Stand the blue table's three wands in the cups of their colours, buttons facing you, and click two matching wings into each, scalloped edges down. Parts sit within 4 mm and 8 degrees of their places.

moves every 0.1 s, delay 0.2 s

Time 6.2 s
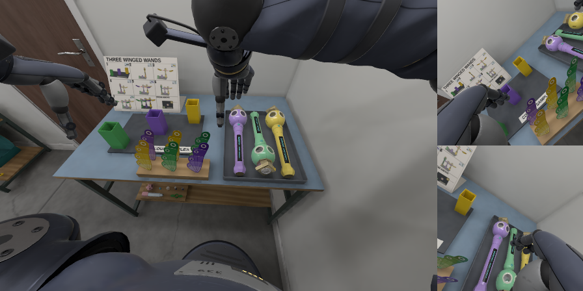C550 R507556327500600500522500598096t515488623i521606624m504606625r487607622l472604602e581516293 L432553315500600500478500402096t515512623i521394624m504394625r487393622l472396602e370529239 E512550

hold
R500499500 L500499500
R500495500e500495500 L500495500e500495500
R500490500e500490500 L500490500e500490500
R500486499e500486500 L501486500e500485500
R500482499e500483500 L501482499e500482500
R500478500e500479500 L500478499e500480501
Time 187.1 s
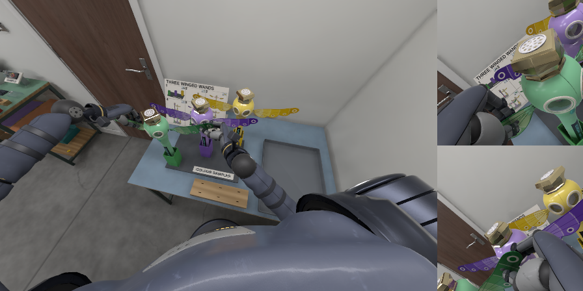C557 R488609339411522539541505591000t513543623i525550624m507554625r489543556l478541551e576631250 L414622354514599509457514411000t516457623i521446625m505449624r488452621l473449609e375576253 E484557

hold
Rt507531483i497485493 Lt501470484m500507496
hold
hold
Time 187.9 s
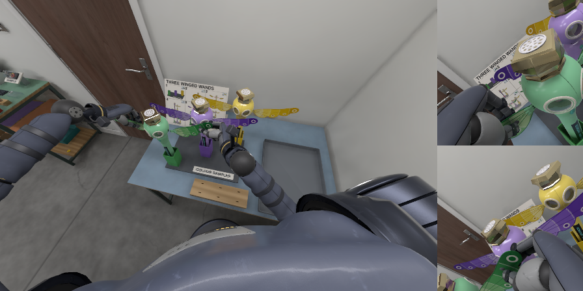C557 R487609338411526538543514589000t513543623i526551624m506554625r489543556l478541551e573631251 L414622354514599509457514411000t516457623i521446625m505449624r488452621l473449609e375576253 E484557

R501500501503498501500
R501500501503499501500
R500500500502499501500t508531483m498481488
hold
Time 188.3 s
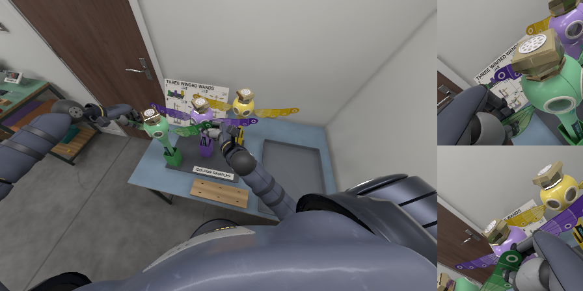C557 R487609339411525537541513590000t513543623i526551624m506554625r489543556l478541551e575631251 L414622354514599509457514411000t516457623i521446625m505449624r488452621l473449609e375576253 E484557

Rt508531483i494486493
hold
hold
R499501500501499500500
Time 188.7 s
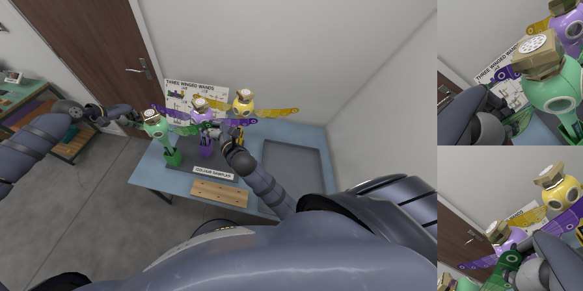C557 R487609339410523537540511591000t514543623i527551624m506553625r489543556l478541551e575631251 L414622354514599509457514411000t516457623i521446625m505449624r488452621l473449609e375576253 E484557

R497502501502499500500
R497501501502499500500t509532483
R497500501
R497500501i492486492
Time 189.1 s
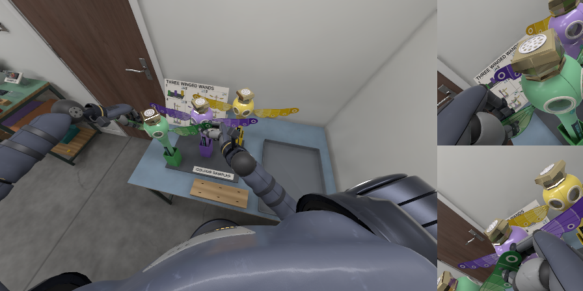C557 R486610339410523537539510591000t514542623i527550624m507554625r489543556l478541551e575631251 L414622354514599509457514411000t516457623i521446625m505449624r488452621l473449609e375576253 E484557

R497500500
R498500500
hold
R499499500
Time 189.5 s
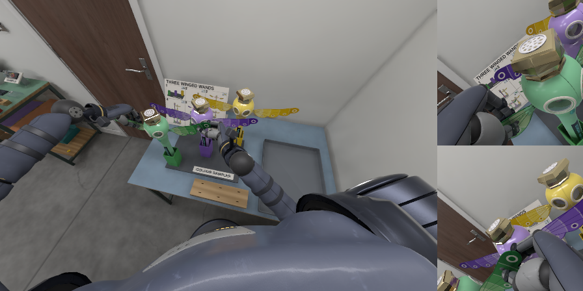C557 R485610339410522536539509592000t514542623i525551624m507553625r489543556l478541551e574631251 L414622354514599509457514411000t516457623i521446625m505449624r488452621l473449609e375576253 E484557

Li498524487m500506497
hold
Rt510532482i494484492m498481487
hold
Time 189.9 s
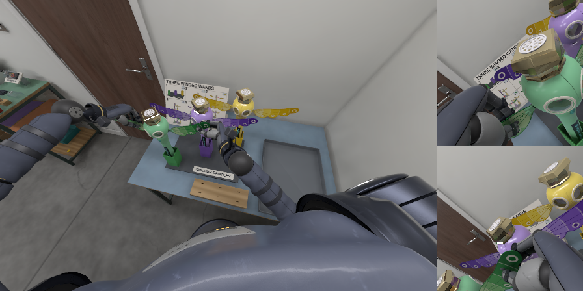C557 R484610339410522536539509592000t514543623i525551624m506553625r489543556l478541551e574631252 L414622354514599509457514411000t516457623i521446625m505449624r488452621l473449609e375576253 E484557

hold
R500499501500500499500
R499498501
R499497500500499499500
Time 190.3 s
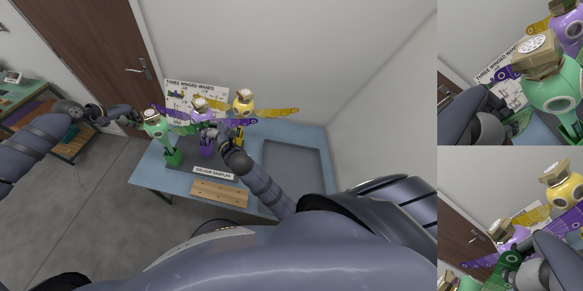C557 R484609339410522536539509592000t514542623i525551624m506553624r489543556l478541551e574631252 L414622354514599509457514411000t516457623i520446625m505449624r488452621l473449609e375576253 E484557

R499499500501499500500
R501507500501500505500
R503516500502500511500t511532482i494483491
R504523499503500515500
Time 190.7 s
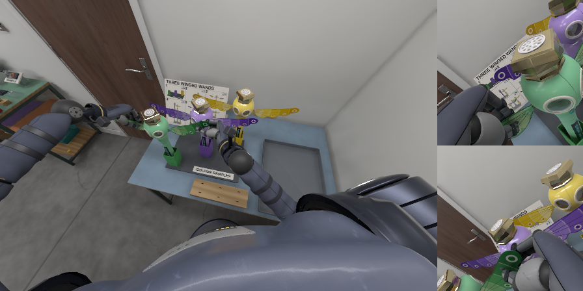C557 R484609339410523536538508592000t514542623i525551624m506553624r489543556l478541551e574631253 L414622354514599509457514411000t516457623i520446625m505449624r488452621l473449609e375576253 E484557

R503527498504500517500
R501518498502500511500
R500507499i498483491m498482488
hold
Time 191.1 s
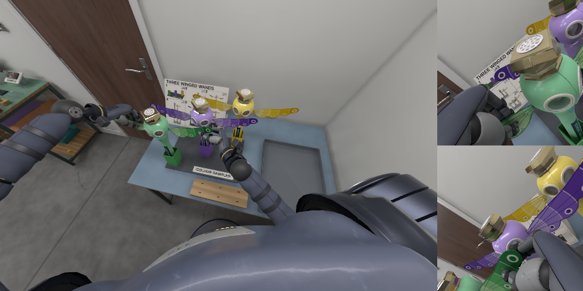C557 R485617339407503536536512592000t514543623i521552624m506553624r489543556l478541551e572631240 L414622354514599509457514411000t516457623i520447625m505449624r488452621l473449609e375576253 E484557

hold
hold
Lt501471485
R500499502503498499500 L500500499499498500500
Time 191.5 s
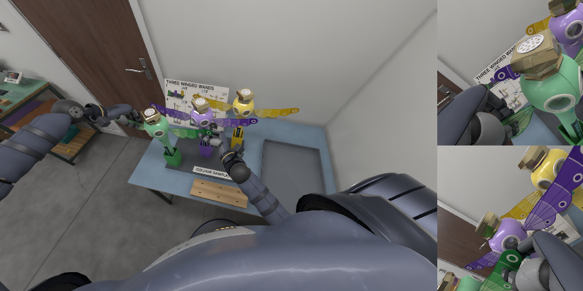C557 R485619339407500536536513592000t515543623i523552624m507553624r489543556l478541551e571631238 L414622354514599509457514411000t516457623i520447625m505449624r488452621l473449609e375576253 E484557

R501499506507494498500 L500500498499494500500
R501500506507495498500 L500500498499494500500
R501500500504499499500 L501500500500499500500
R499500495501502500500 L501500501500503500500
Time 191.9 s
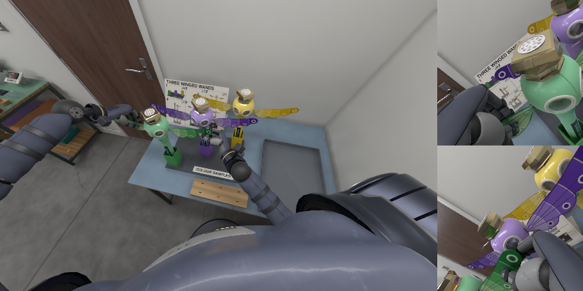C557 R485618340406500534534510594000t515543623i523552624m507552624r489543556l478541551e574631242 L414622354514599508459514410000t516458623i520447625m505449624r488452621l473449609e375576253 E484557

R497499492500503500500 L500500501500503500500
R497500494500503499500 L500500501500502500500
R497500499 L503500500
R496500501500500500500 L507500499
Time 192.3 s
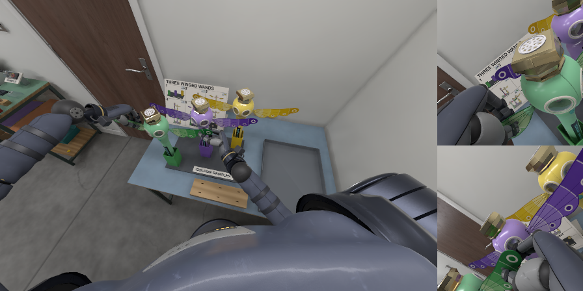C557 R485618339406499533533505594000t515543623i523552624m507553624r489543556l478541551e571631239 L414622354514599508460513409000t515458624i520447625m505449624r488452621l473449609e375576253 E484557

R495500501 L510500499
R493500501 L511500498
R491500501 L512500497
R490501501t505533482i497484493m498485492 L513501497t504470484i499524487
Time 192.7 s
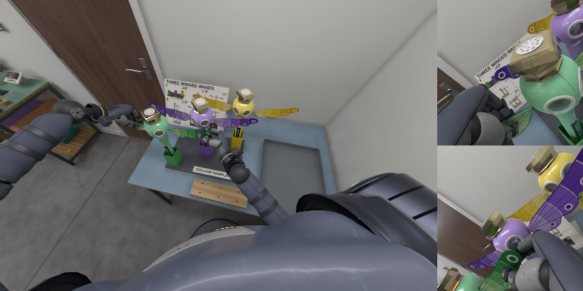C557 R485618339406500535535504594000t515543623i523552624m507552624r489543556l478541551e569631237 L414622354514599508459513410000t514458624i520447625m505449624r488452621l473449609e375576253 E484557

L513501498t507466481i500519491m500507496
R493500501 L511500498
R495501500 L507500499
R496501500 L504501500
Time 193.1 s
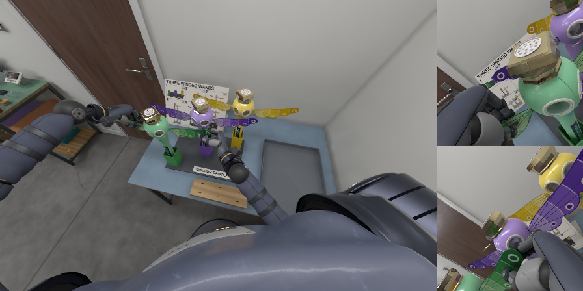C557 R484618339406500535535504594000t514544623i521553625m506553624r489543556l478541551e569631237 L415622354513599509460513409000t511458623i520447625m505449624r488451621l473449609e375576253 E484557

hold
hold
hold
R499500499500500500500 L502500500
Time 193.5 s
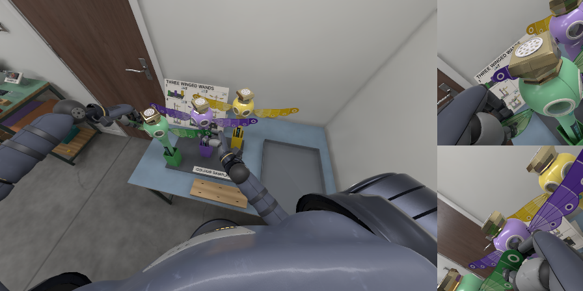C557 R484618339406500535535504594000t513544623i521554625m506553624r489543556l478541551e569631237 L415622354514599508459513410000t511458623i519447625m504448624r488450622l473449609e375576253 E484557

R501500497501501500500 L499500500
R501500498 L499500500500500500500
hold
hold
hold
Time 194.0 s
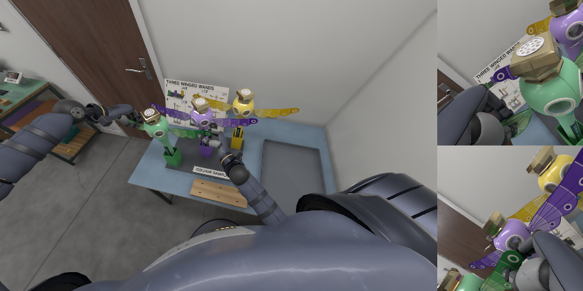C557 R485618338407500536535503593000t513544623i521554625m506554625r489543556l478541551e568631235 L415622354514599508459513410000t512458623i519447625m504448624r488451622l473449609e375576253 E484557

Lt506467482
hold
hold
R500500500501499500500t503517493i500490496m500491496 L500500499500499500500t503482493i501510496m500504498r500502499
R500500500501498499500t500501500i500499500m500499500 L500500499500498500500t501500500i500501500m500501500r500501500
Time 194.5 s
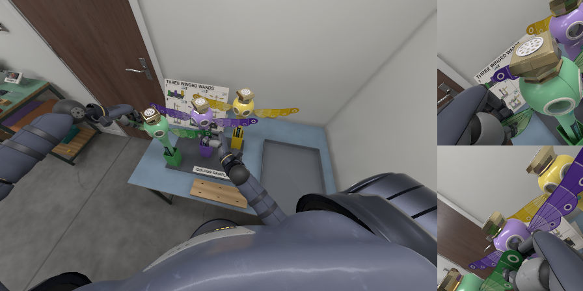C557 R485618338407499536536503593000t513544623i521554625m506554625r489543556l478541551e568631235 L415622354514599508459513410000t512458623i519447625m504448624r488451622l473449609e375576253 E484557

Rt500499500i499502500m500501500 Lt500501500i500498500m500499500r500498500l500498500
Rt500498500i499503500m499503500 Lt500502500i499497500m500497500r500497500l500497500
R500500500t500497499i499504499m500504499 Lt500502500i499496500m500496500r500496500l500495500
R500500500t501491500i500508500m500508500r500499502l500499501 Lt501508500i500493500m500492500r501492499l500488500
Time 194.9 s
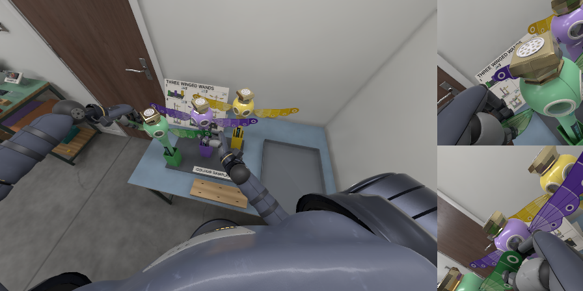C557 R485618338406500534534502594000t513541624i521555626m506555625r489543556l478541551e570631237 L415622354514599509461513409000t512460624i519446626m504448625r488450622l473449609e375576252 E484557

R503500499t501483500i501515500m500515500r500500504l501497503 L500496500t502516501i501485500m500484501r500481500l500483500e498495500
R508500498t501481501i503516501m500516501r500499504l501498505 L500491500t502518500i502484500m500486500r500479500l500481500
R516500496i503511500 L499482500t502513500i502488500m500487500
R522500494m501505500r501497504 L497475500m500493500l500492500
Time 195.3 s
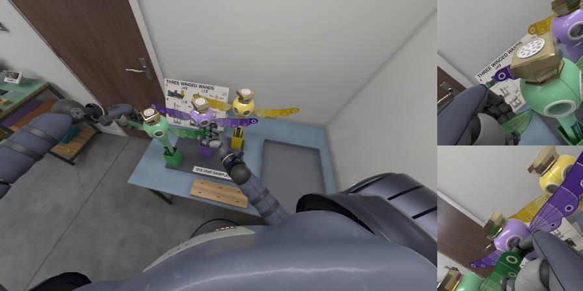C557 R486618338406500534534502594024t514528624i521568625m506567625r490543559l478539553e570630237 L415621354514599509461513409024t513472625i519433625m504434625r488435621l473433610e375575252 E484557

R527501492500500501500r500498505l500500502 L493468500501499500500
R529502491t501499500r500498503 L489464499502498500500
R528509488498500501500r500500502l500500502 L484460498503498499500
R525515485495500503500 L482460498504498499500
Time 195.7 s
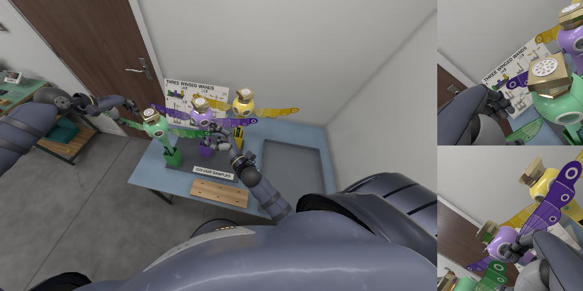C557 R495618335406499534534502594041t514519624i523575625m506575625r490540564l478539557e578628233 L412609354514599510462514409042t515481624i521425625m504425625r488424621l473422610e373571252 E484557

R522521482493501504500r500501501l501500502 L482464498504498499500
R520526480492501504500 L484469498504498499500
R517526481492501505500 L487478498e496489494
R514522484493501504500 L492485499501499500500e498492498
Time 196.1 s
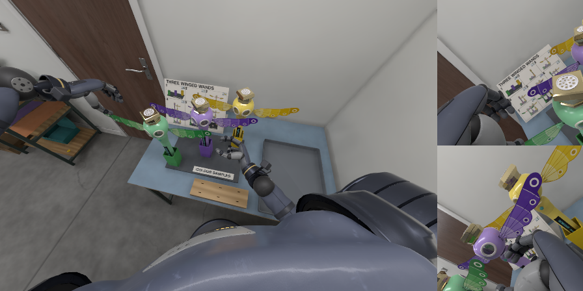C557 R506626328406498535534511593042t515519624i523575625m507575625r490540566l479539559e585622223 L405593353515598516465520409042t515482624i521425625m504425625r488424621l473422610e371566249 E484557

R510517489495500503500 L497493500501499500500e499497499
R507510493497500502500
R503505497
hold
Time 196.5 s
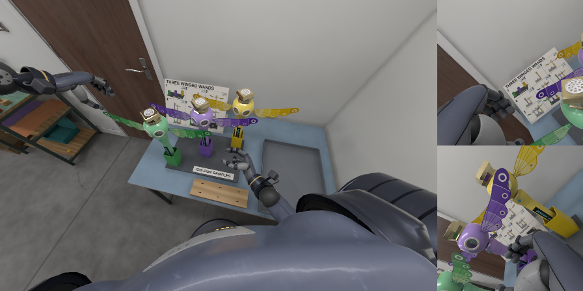C557 R512634322407497536534521592042t515519624i523575625m506575625r490540566l479539560e587618215 L402587353515597518466522409042t515482624i521425625m504425625r488424621l473422610e370563247 E484557

hold
hold
hold
hold
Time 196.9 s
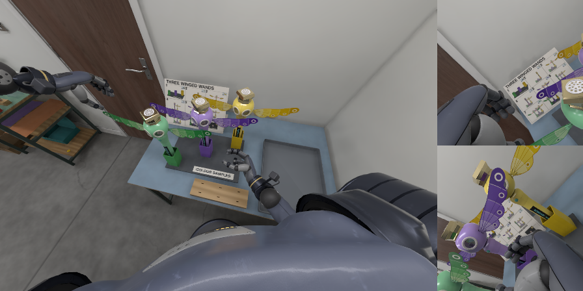C557 R512635321407496536534522591042t515519624i523575625m506575625r490540566l479539560e587617214 L402587353515597518466522409042t515482624i521425625m504425625r488424621l473422610e370563247 E484557

hold
hold
hold
hold
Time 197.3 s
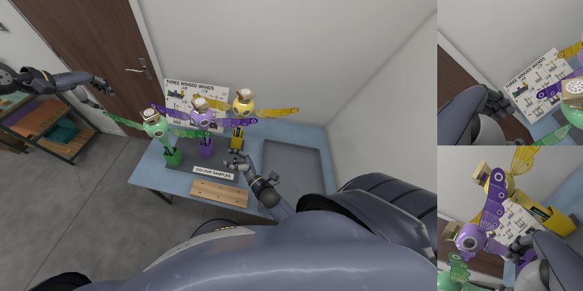C557 R512635321407496536534522591042t515519624i523575625m506575625r490540566l479539560e587617214 L402587353515597518466522409042t515482624i521425625m504425625r488424621l473422610e369563247 E484557

hold
